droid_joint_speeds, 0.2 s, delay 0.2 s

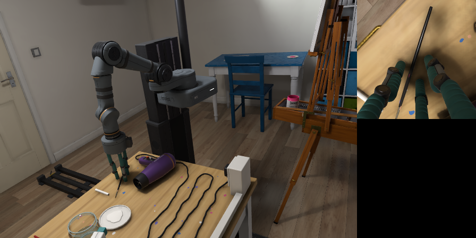R joints 89 -3 52 121 -3 8 -101, 78 -469 14, 0 0 -100, -22 97 0, 39. Torso joints 790. Base. Camera 984 -939 673, -67 63 -40, 72 68 -13

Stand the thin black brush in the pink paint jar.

[0.01, 0.00, -0.01, 0.02, 0.02, -0.02, -0.02, 1.00, 0.000, 0.000, 0.000, 0.00]
